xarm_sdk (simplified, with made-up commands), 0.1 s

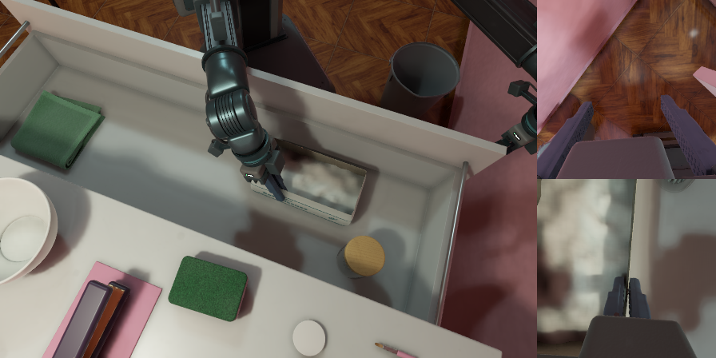R 680 -259 54, 35 22 -91, 69 -72 9, 5. L 792 222 32, 0 0 -100, 0 -100 0, 80. Camera 876 -372 707, -33 15 -93, 41 91 0
right.set_servo_cartesian([680.5, -258.6, 53.6, 174.1, -23.8, 46.2])
right.set_gripper_position(58)
left.set_servo_cartesian([791.6, 221.7, 32.0, -179.9, 0.1, 0.0])
left.set_gripper_position(850)

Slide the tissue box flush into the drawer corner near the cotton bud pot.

right.set_servo_cartesian([695.2, -211.0, 53.9, 174.1, -23.9, 46.2])
right.set_gripper_position(73)
left.set_servo_cartesian([791.5, 221.7, 32.2, -180.0, 0.1, 0.0])
